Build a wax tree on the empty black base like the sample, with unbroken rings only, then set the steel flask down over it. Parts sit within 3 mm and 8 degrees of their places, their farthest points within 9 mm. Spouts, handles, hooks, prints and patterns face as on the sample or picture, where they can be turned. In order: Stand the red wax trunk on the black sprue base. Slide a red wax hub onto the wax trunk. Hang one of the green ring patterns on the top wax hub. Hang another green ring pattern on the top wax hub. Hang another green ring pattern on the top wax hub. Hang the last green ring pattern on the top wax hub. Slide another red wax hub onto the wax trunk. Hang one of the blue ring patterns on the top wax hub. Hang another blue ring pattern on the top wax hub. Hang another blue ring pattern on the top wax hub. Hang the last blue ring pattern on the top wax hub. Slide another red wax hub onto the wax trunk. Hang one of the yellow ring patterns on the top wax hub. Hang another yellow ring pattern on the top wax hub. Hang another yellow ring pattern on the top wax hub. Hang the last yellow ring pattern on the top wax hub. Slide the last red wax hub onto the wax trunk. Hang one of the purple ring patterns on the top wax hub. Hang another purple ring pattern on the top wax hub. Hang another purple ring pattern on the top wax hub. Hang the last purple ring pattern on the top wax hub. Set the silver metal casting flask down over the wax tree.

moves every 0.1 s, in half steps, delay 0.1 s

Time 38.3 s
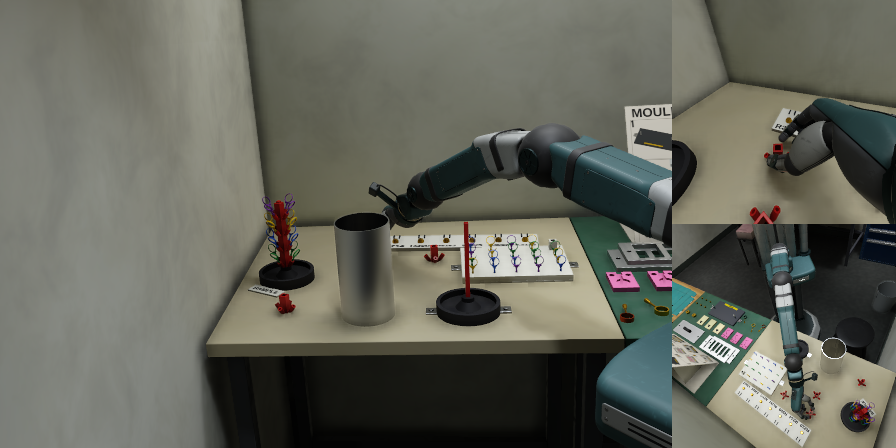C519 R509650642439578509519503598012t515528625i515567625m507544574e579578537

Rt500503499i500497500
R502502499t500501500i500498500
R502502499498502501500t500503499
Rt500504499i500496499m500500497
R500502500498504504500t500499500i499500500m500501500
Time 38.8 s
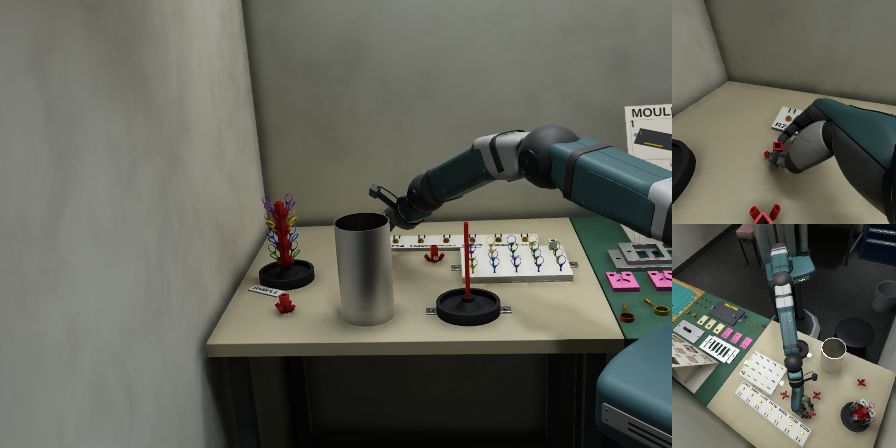C519 R509650642438578509520504598004t515533623i515562625m507543573e579578537

Rt500502499i500497499m500500499
R500502500498504504500t501504499i501496499m500500497
hold
R500498500t500503500m500500497
R500492500m500500497
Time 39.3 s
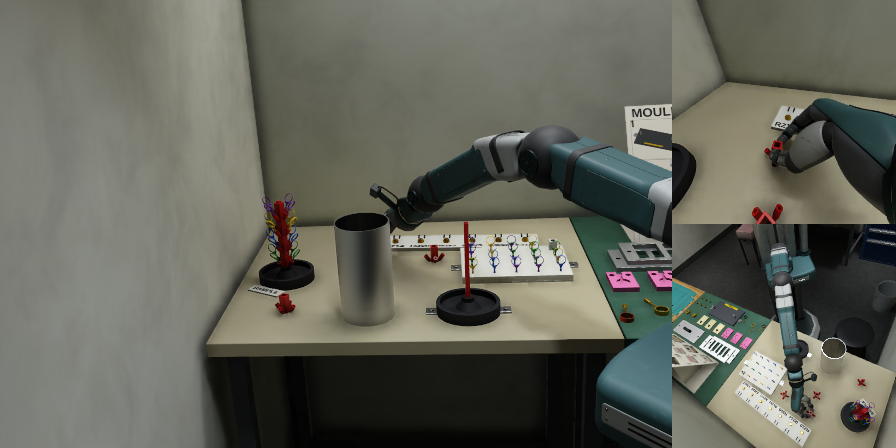C519 R509651642436577510522505597003t516534623i516561624m507543570e579578537

R502476499m500500497
R505458496t500504499i500497499m500500497
R519440475m500500497
R534430450i500496499m500501498
R552424423502500499500
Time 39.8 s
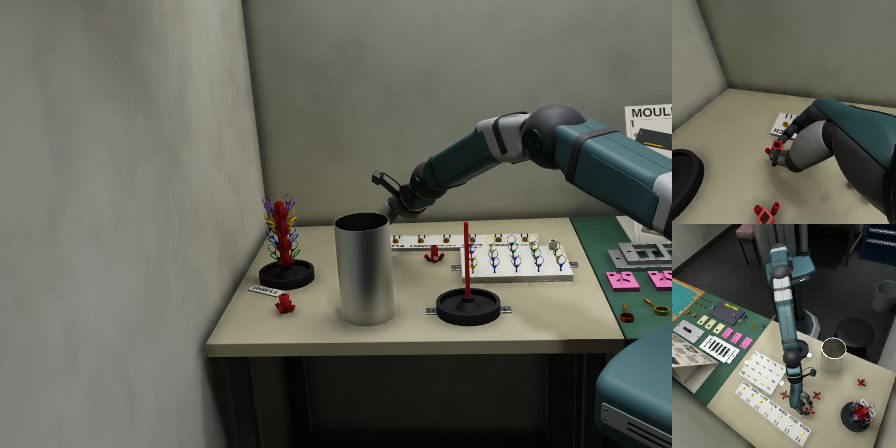C519 R513639637436576510522505597002t515534624i516561624m507544565e582563533

R562428408502500499500
R566430400
R567428398502500499500
R567430398
R566432397500500497500
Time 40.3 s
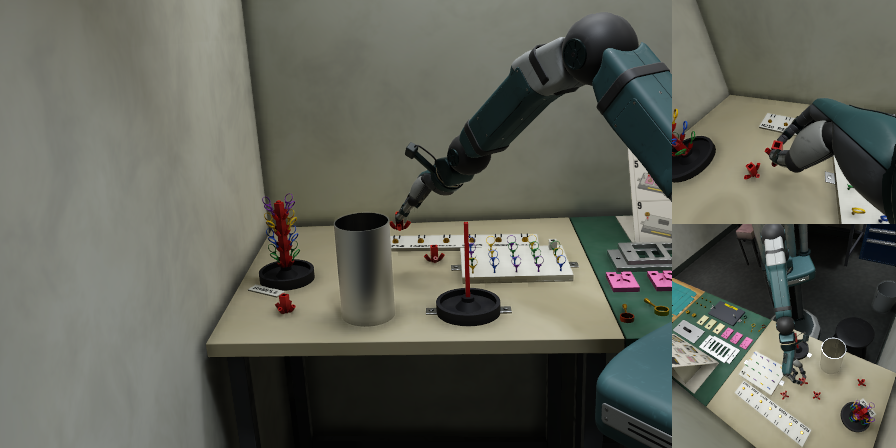C519 R530621613436576513522502597003t515534624i516561624m507544565e593531514

R566432397
R566432397500500497500
R566434400
R563438402502500499500
R550458412
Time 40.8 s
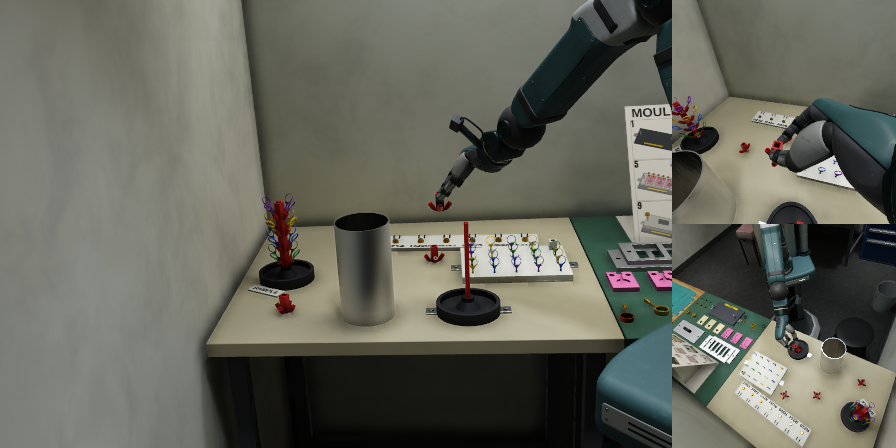C519 R547604587437577515523500597003t515534624i516561624m507544565e608513488

R535482424
R519502450
R506510472
R501510489
hold
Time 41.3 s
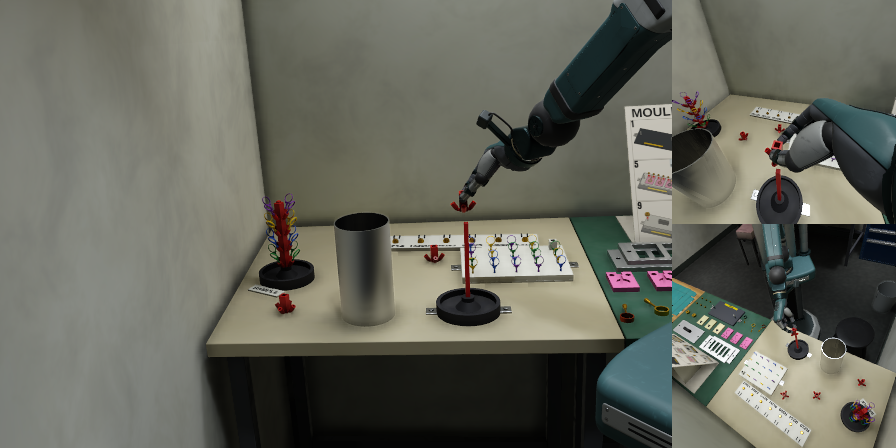C519 R552603576437577514523501597003t515534624i516561624m507544565e613510478

R499500498
hold
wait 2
R501508489498498497500
R502514480496496495500
R502516483
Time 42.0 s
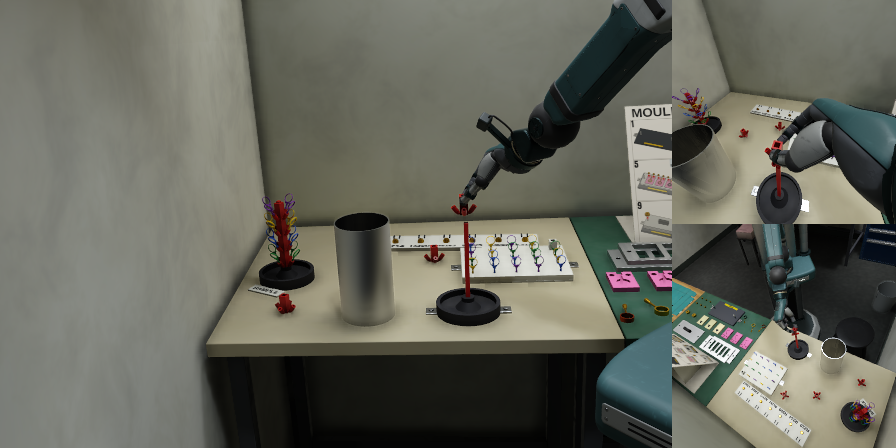C519 R552605573439578512521502598003t515534624i516561624m507544565e613510477

R499514493
R499516498
R500518500
R503526500498502501500
R503536500498504504500
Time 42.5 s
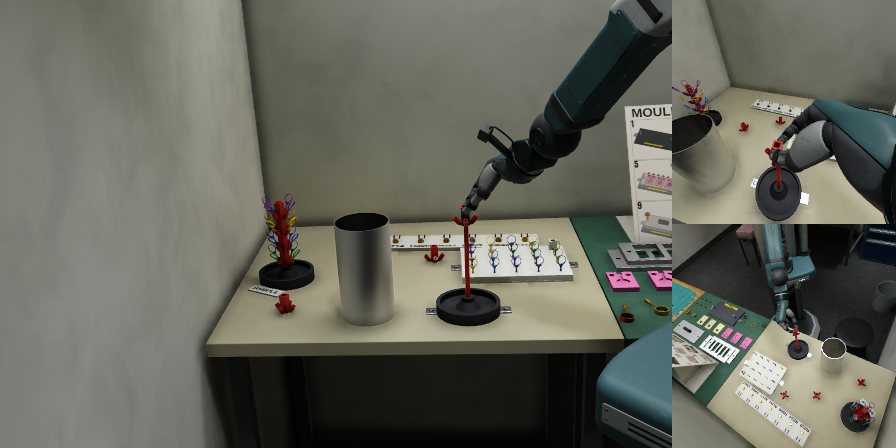C519 R553609572439578512521502598003t515534624i516561624m507544565e612511480

R503552500498504504500
R503568500
R500584500498502501500
R500594500
R500596500500500500500
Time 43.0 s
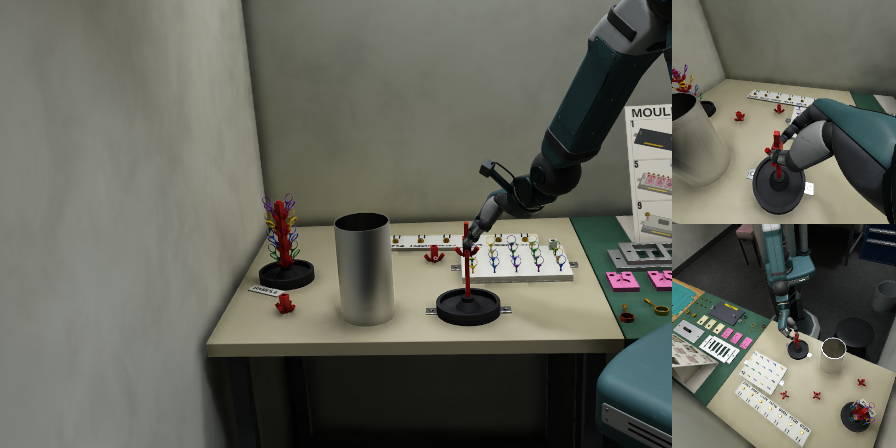C519 R553628572437577512523504597003t515534624i516561624m507544565e605516493

R501592502
R501570502
R503544500
R502518499
hold
